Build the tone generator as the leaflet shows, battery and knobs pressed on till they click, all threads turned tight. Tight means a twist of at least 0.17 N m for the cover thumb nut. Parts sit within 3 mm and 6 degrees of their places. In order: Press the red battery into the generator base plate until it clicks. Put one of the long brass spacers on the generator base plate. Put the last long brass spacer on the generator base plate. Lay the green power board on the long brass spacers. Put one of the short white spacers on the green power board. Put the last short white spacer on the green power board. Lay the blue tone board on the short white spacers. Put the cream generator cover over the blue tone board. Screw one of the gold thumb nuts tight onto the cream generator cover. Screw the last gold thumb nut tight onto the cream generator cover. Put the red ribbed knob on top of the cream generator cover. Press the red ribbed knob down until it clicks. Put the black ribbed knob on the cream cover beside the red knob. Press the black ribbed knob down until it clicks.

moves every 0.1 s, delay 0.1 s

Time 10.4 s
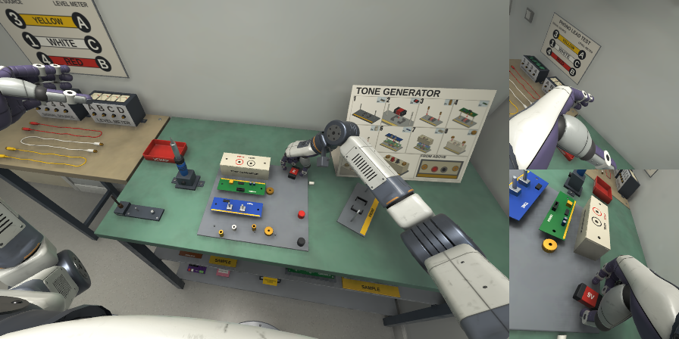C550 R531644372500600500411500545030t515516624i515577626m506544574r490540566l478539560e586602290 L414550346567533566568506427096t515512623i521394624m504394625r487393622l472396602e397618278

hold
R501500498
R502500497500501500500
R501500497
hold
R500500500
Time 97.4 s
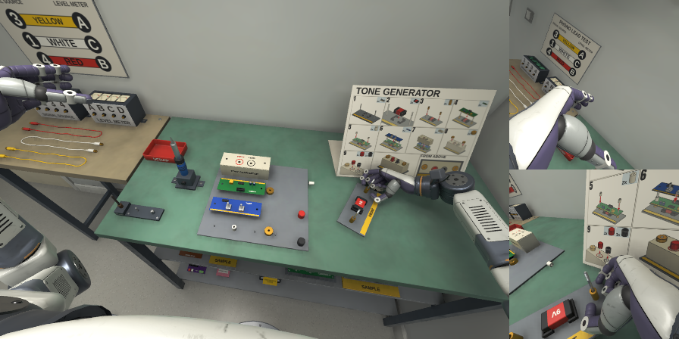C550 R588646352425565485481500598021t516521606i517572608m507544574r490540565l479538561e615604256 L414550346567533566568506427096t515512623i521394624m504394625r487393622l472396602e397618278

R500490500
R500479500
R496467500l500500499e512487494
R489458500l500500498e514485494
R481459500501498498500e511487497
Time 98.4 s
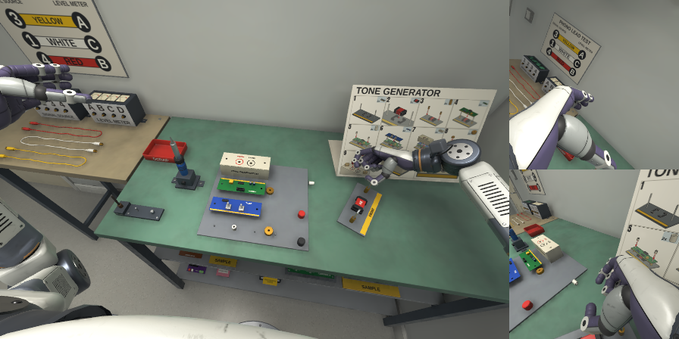C550 R573624351436573478465497594021t516521606i517572608m507544574r490541566l479539560e620597258 L414550346567533566568506427096t515512623i521394624m504394625r487393622l472396602e397618278

R455498501506485490500
R453499500506484490500
R452499500505484490500
R452500500505485490500
R453501500506485491500
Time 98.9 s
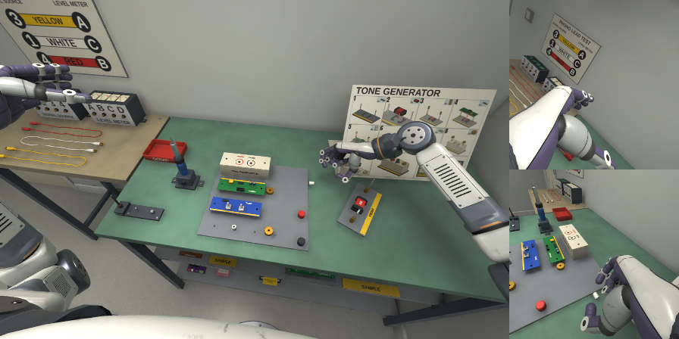C550 R550623352457586470440498580021t516521606i517572608m507544574r490541566l479539560e613597270 L414550346567533566569506427096t515512623i521394624m504394625r487393622l472396602e397618278

R453502500507484491500e479498526
R453503499508484492500e478498525
R453504499509485494500e477500522
R453505499510485495500
R454505499510485495500
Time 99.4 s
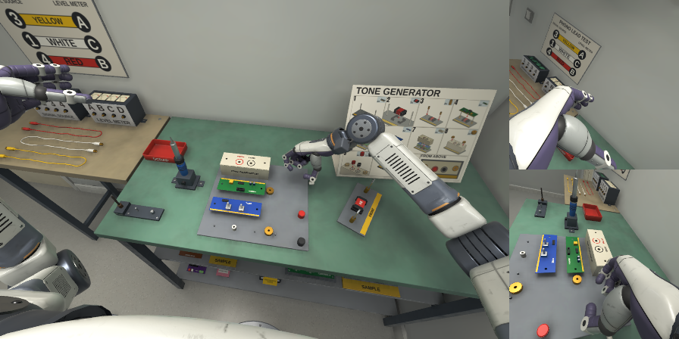C550 R527625351478594474420498560021t516521606i517572608m507544574r490541566l479539560e602597283 L414550346567533566569506427096t515512623i521394624m504394625r487393622l472396602e397618278

R454505498510485495500
R454506498510485496500
R454506499510485496500
R454507498510485495500
R457507498510486495500
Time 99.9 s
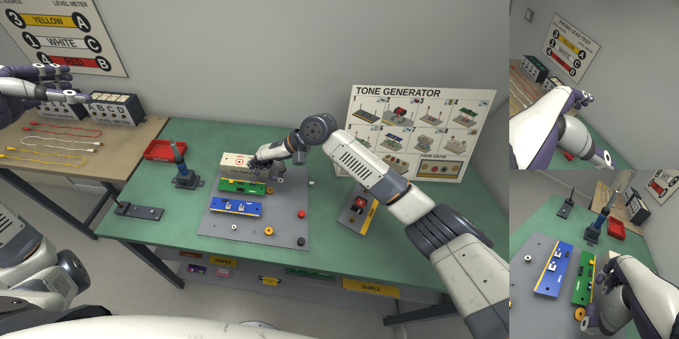C550 R503628351492599487406497535021t516521606i517572608m507544574r490541566l479539560e587598293 L414550346567533566569506427096t515512623i521394624m504394625r487393622l472396602e397618278

R461506498509487496500
R469505499507490497500
R476504499505492498500
R487502500503495499500
R494501500
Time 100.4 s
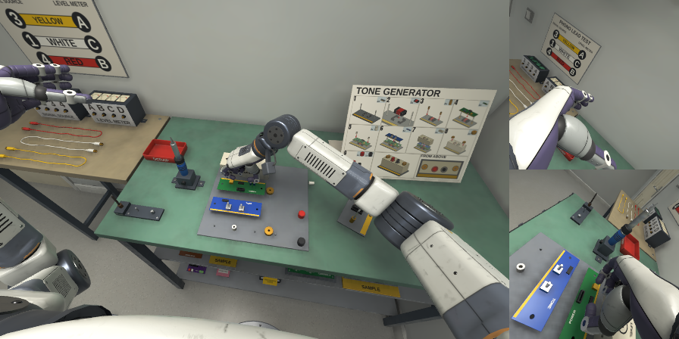C550 R487631351500600499401500516021t516521606i517572608m507544574r490541566l479539560e573597299 L414550346567533566568506427096t515512623i521394624m504394625r487393622l472396602e397618278

hold
hold
hold
R500505500
R501511499
R501517499
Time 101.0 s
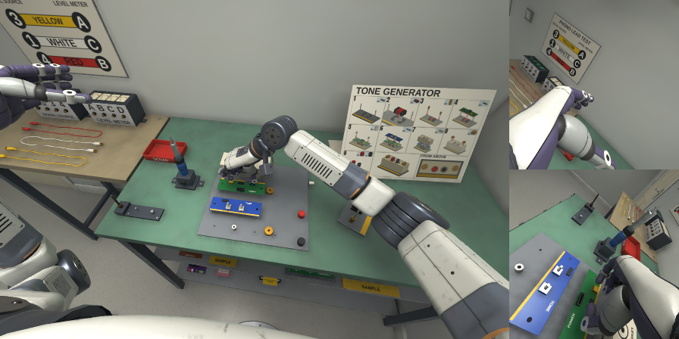C550 R486633351500600500401500515021t516521606i517572608m507544574r490541566l479539560e572597299 L414550346567533566568506427096t515512623i521394624m504394625r487393622l472396602e397618278

R501520500
R500521500
R500519500
R500514500501500500500
R500510500
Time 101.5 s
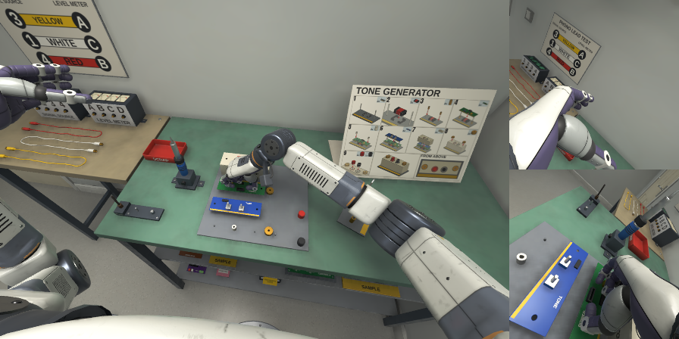C550 R486642351500600500401500515021t516521606i517572608m507544574r490541566l479539560e571601297 L414550346567533566568506427096t515512623i521394624m504394625r487393622l472396602e397618278

R500505500
hold
hold
Rt501505500i501495500
hold
Ri501495500
